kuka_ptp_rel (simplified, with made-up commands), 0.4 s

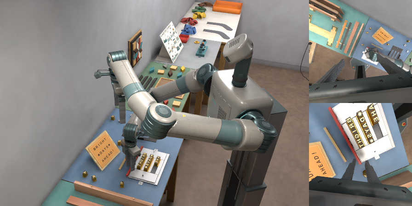R joints 41 39 -64 110 -128 92 40, 510 -199 75, 3 2 -100, -36 93 1, 36. L joints 107 1 -80 78 105 -103 81, 569 -103 544, 0 0 -100, 0 -100 0, 128. Torso joints 934. Base. Camera 729 989 1359, -23 -79 -57, -96 26 3

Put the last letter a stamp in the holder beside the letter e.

R: PTP_REL {A1 4.37, A2 -8.13, A3 4.84, A4 -20.32, A5 -2.44, A6 -1.71, A7 10.38}
L: PTP_REL {A1 -0.05, A2 0.00, A3 -0.03, A4 0.11, A5 -0.03, A6 0.06, A7 0.08}
SET_torso({t1 0.8})
